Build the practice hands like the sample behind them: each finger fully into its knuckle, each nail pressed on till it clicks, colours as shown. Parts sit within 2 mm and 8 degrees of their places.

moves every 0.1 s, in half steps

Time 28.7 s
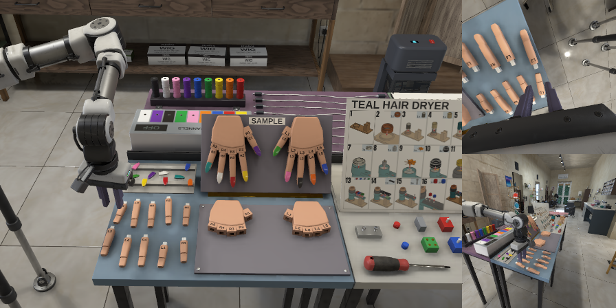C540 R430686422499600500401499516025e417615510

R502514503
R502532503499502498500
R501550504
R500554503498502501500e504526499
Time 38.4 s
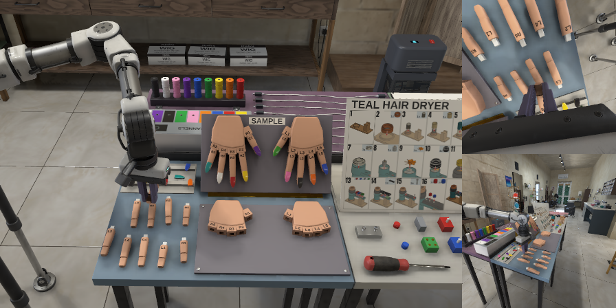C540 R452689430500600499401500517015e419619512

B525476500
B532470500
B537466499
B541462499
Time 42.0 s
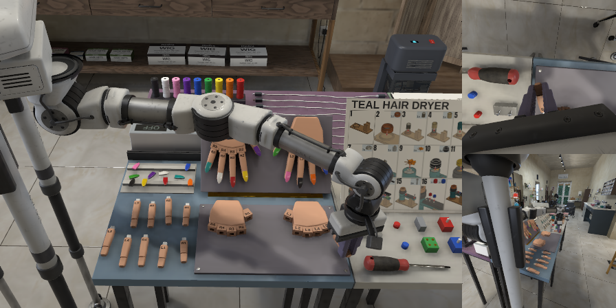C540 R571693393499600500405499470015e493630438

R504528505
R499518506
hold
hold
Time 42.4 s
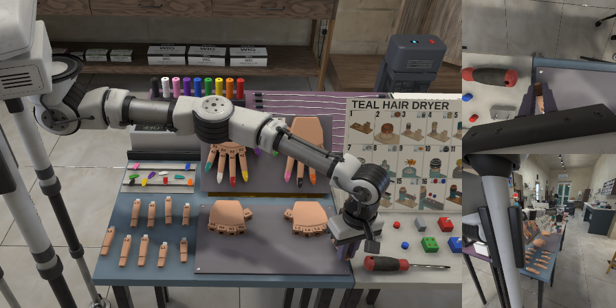C540 R571696393500600500405500470015e493632439

hold
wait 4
R498502501
R496504501
R495506504500500497500
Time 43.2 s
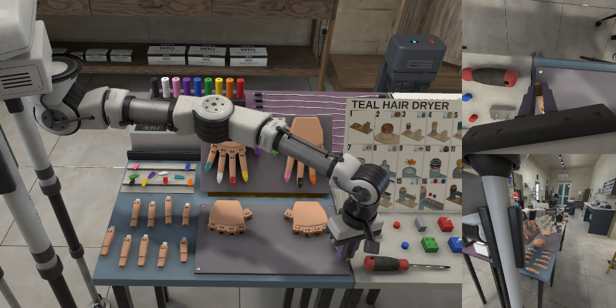C540 R570696393500600500405500470015e493632440

R495504506
R496502511
R497502512
R497502512
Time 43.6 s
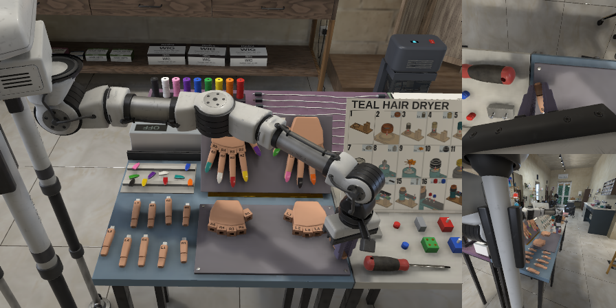C540 R570697395501600500405501470015e494631445

R496502511
R496502511
R498504507
R498506504
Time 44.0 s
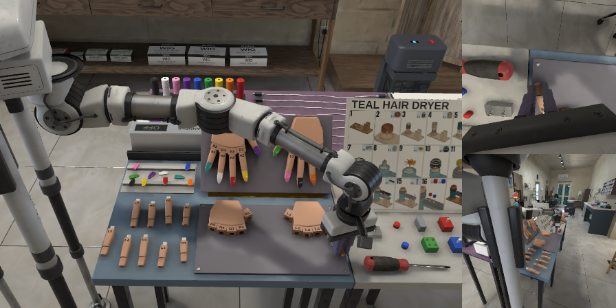C540 R569697397501600500405501470015e494631448

R500508503
R500506503
R498504504
R498502507
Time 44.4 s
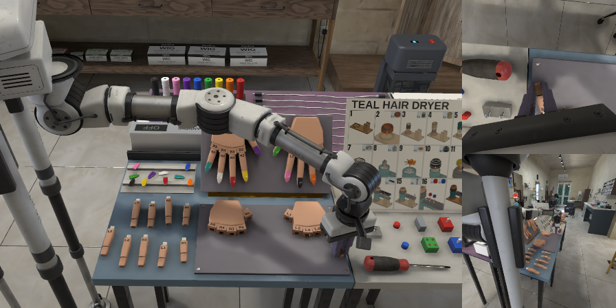C540 R569698398501600500405501470015e494632449

R498502507
R497502510
R497502510
R497502510
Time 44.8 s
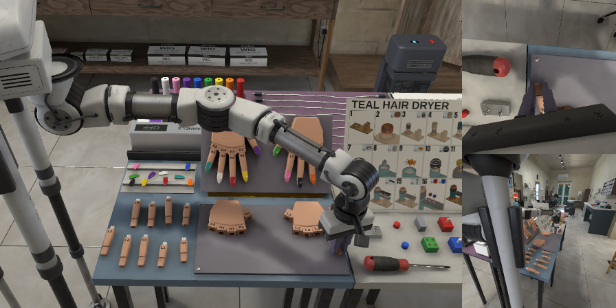C540 R568699399501600500405501470015e494632451

R497502510
R496502511
R496502511
R497502510
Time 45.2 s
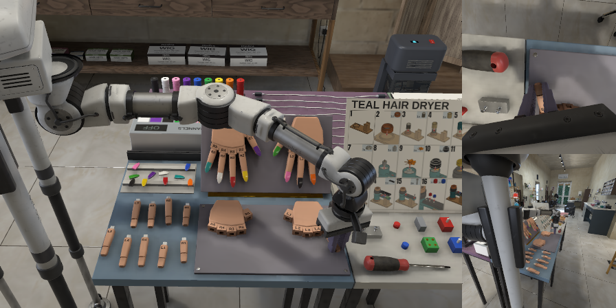C540 R567699401501600500405501470015e494632454

R499502508
Re500490500
hold
hold
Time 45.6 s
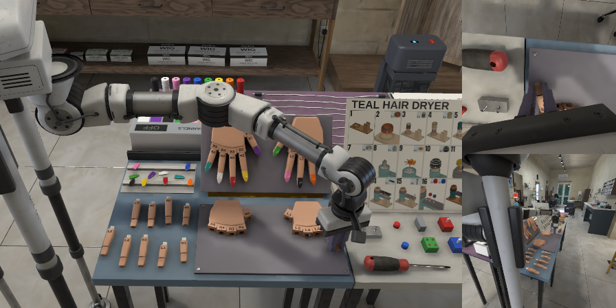C540 R567699402501600499405501470015e494631455

hold
R501502504501500502510
R500502503501500502505
hold
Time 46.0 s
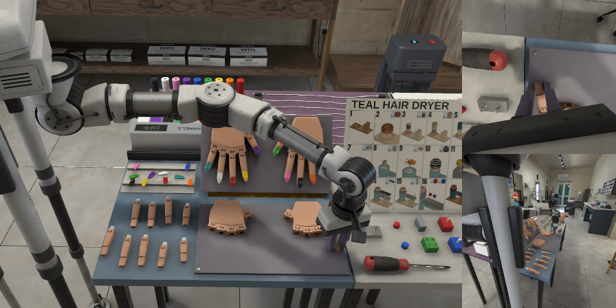C540 R567699402501600500405501470025e494631454

R501500502
hold
hold
hold
hold
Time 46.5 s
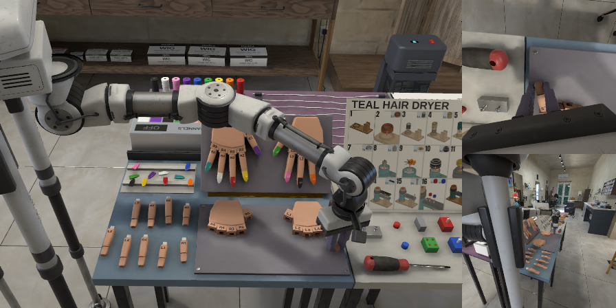C540 R567699402501600500405500470020e494631454

R500488500
R497474500500500500505
R487458500e496468518
R472452497
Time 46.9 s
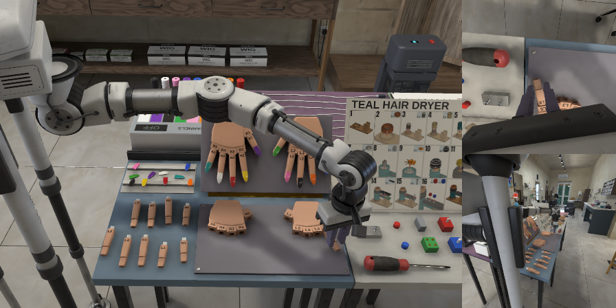C540 R566693402501600500405501470020e494628455

R442458494500502500500
R411474493500504500500
R393490492500506500500e483474579
R386496490500508500500e482472568
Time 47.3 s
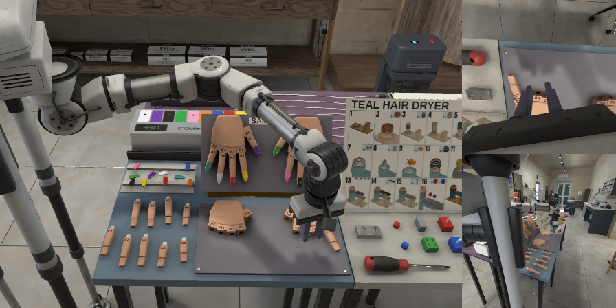C540 R548688400502600500404502473025e491622469

R383502490501510502500e481478558
R383502490500510503500e484482545
R383502490500510503500e485486539
R383500490501510502500e486484534
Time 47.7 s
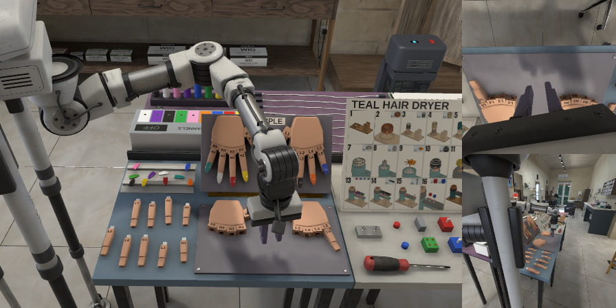C540 R524688398501600500402501480025e488617479

R385500489500510500500e488486524
R385502489498510501500e489486521
R385502489500510503500e491486515
R385500489500510503500
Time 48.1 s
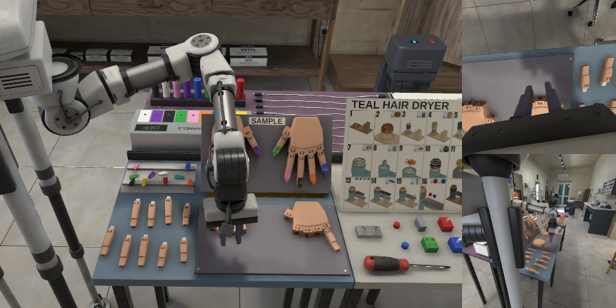C540 R500688396501600500401501487025e485614484

R385500489501510502500
R383500490500508500500e501490494
R385500489500508500500e503486485
R385500489498510501500e506488478
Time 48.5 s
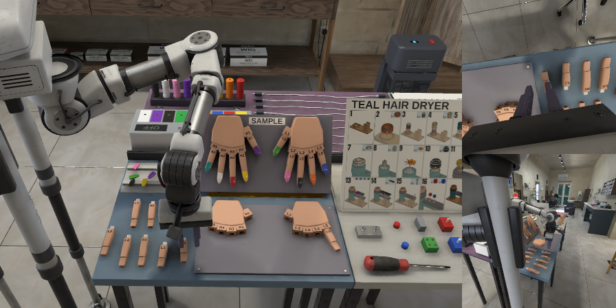C540 R477688394502600500400502493025e485612482

R385500489500510503500e510492467
R386500490501510502500e514492459
R387504489501508502500e515494445
R390506489500506500500e516496436
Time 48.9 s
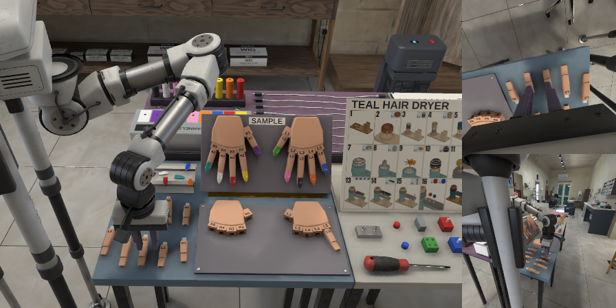C540 R453688392501600500400501499025e488610474

R411514490498504501500e514502441
R437520494
R465522497
R484518499
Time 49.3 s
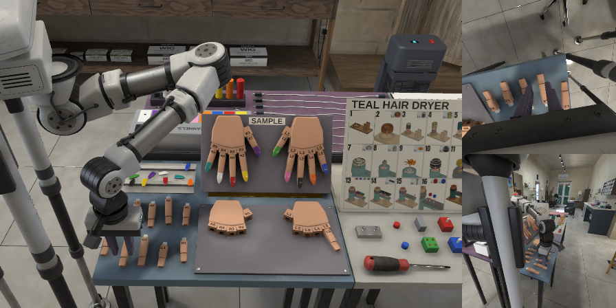C540 R442692391501600500400501500025e490611464

R497510500
hold
hold
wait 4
R498508497
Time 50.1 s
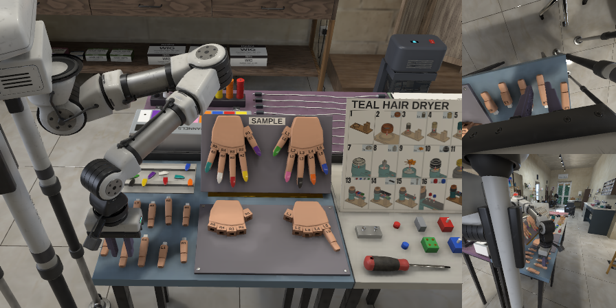C540 R441693391501600499400501500025e491612463

R495518496502502499500
R495526496
R497526500
R499524498
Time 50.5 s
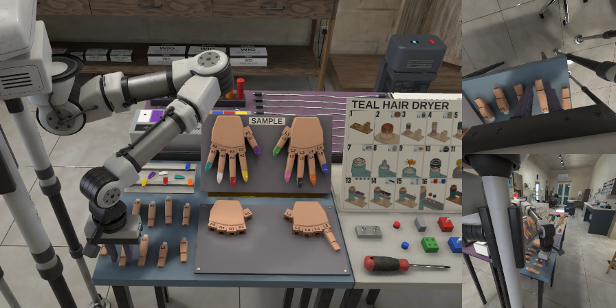C540 R440698390501600500400501501025e492614460

R500518500
R500512500
R500508500
R500504500
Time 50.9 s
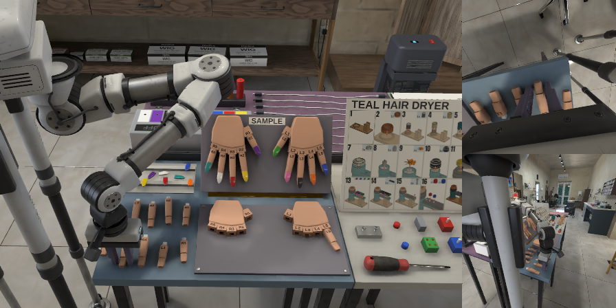C540 R440700390501600500400501501025e492616459

hold
R500500500500500500475
hold
hold
hold
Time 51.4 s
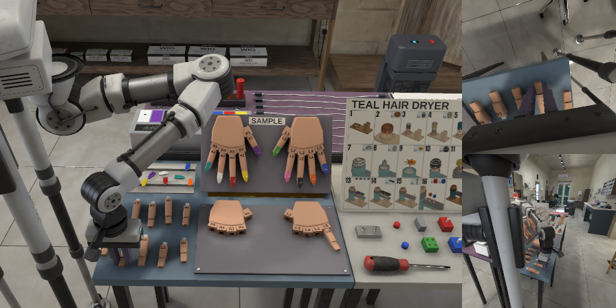C540 R440700390501600500400501501015e492616459

hold
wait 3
R500486500e497486502
R503470500e495476509
R513452500e492468526
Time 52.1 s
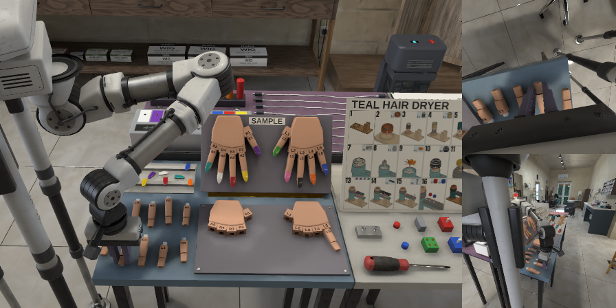C540 R441698390501600500400501501015e491614460

R528444501
R560452499500498500500
R590468498
R611486499500496500500e487500561
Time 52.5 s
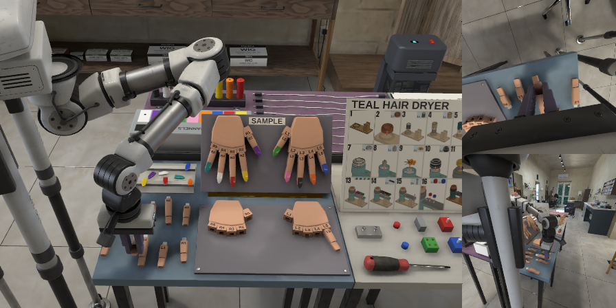C540 R452688390501600500400501500015e489610470

R617496500500496500500e488504550
R617500500500496500500e491508537
R617500500500496500500e495514526
R618502499500496500500e498512514
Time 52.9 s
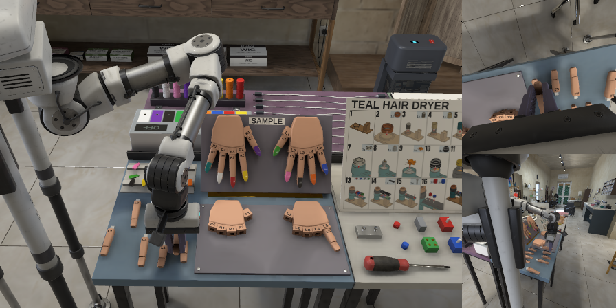C540 R476688390500600500400500498015e487612478

R618502499500496500500e501510507
R618500499499496498500e503512498
R618498499500496497500e505510494
R618500499500494497500e508512484
